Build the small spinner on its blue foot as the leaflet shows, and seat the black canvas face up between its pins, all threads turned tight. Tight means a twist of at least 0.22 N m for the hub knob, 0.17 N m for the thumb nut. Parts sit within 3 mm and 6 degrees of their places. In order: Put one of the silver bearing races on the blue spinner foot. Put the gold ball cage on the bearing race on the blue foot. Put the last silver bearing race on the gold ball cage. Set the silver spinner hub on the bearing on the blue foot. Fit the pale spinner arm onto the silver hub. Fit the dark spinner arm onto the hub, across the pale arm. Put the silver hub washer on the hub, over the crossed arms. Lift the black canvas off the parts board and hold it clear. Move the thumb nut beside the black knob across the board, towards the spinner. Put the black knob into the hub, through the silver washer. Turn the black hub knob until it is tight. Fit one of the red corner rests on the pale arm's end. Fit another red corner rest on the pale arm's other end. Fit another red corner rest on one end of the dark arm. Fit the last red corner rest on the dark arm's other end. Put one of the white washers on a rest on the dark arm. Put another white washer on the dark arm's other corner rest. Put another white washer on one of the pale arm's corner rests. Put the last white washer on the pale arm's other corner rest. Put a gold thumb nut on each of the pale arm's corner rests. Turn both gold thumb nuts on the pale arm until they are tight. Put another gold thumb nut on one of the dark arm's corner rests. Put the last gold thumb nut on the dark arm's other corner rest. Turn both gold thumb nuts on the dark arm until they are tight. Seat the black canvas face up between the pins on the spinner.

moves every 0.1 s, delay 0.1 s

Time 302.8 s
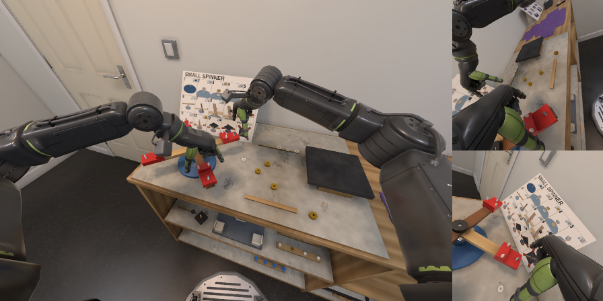C544 R513585373500600500467500594072t515488623i515606624m506544574r490540566l478539559e582549304 L482588327500600500407500462069t515510624i515396624m506457574r490460566l479461559e390551293 E503544

hold
hold
R517499501t500511502i500488502 L507485490502499501500t500489502i500511502
R534500503500501500500 L515474486503499502500t500484501i500511502e509481507
R549501505500503500500t500513501i500487500 L529480501505499503500t500486499i500512501
R556503506500503500500t500509497i500489492 L541495521506498503500t500490494
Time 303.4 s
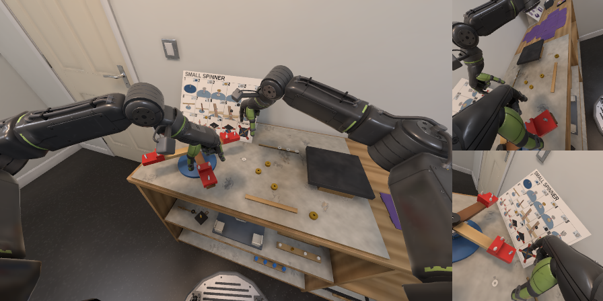C544 R523585374500600500468500595056t515498625i515594626m506544574r490540566l478539559e587549303 L487581325498600504408500461053t515500625i515407627m506457574r490460566l479461559e392547295 E503544

R558508507500503500500t500509492i500488486e528505485 L542512535507498503500t500490488i500502498
R557513507500504500500t500510486i501489484e528506482 L536525541508498503500t501489484i500506489
R554518506500504500500t501510485i502490490e524509483 L530534541509497503500t501489488i500509485e537512520
R550523505500504500500t502512489i502490496 L525539539508497503500t501488493i501510483
R546528505501504500500t501512494i501492499 L522539538509498503500t501491498i502510491
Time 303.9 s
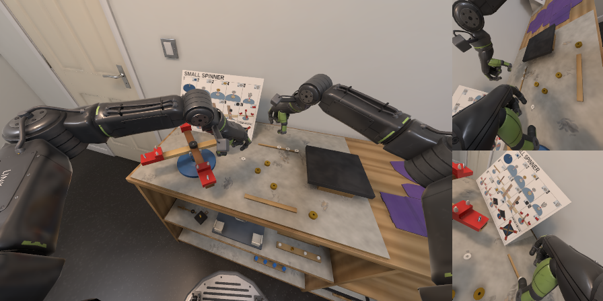C544 R553593378500600500475500597030t516515610i516575608m506544574r490540566l478539559e602553293 L506592345491598517410499457030t516482608i515419614m506457574r490460566l479461559e412547308 E503544

R541538504500504499500t500504498i500499499m500500499 L520544537508498503500t500496499i501511496
R534541504500503499500t500502500i500498500m499500500 L518543535507499502500i501506500
R526540503500502500500m499500500 L515541531506499502500t500501500i501504500
R517534501t500502500m500500501 L510534525i500502500
R510525500i500498499m501500500e500509498 L506525517t501498500e517513502
